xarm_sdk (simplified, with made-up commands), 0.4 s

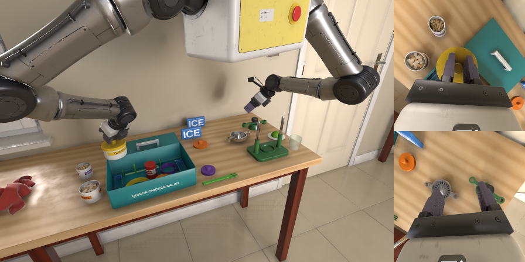R 238 -342 161, 61 21 -77, 32 -95 0, 70. L 371 332 180, 60 22 -77, 33 -94 0, 20. Base. Camera -414 491 568, 71 -52 -46, -61 -79 -5
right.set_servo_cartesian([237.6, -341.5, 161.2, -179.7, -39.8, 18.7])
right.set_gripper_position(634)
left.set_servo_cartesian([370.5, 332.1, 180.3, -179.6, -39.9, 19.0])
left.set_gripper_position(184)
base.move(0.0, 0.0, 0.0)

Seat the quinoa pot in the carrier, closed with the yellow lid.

right.set_servo_cartesian([237.4, -341.6, 161.1, -179.8, -39.8, 18.7])
left.set_servo_cartesian([278.4, 321.1, 181.3, -179.4, -39.7, 21.7])
left.set_gripper_position(103)
base.move(0.1, 0.1, 0.0)
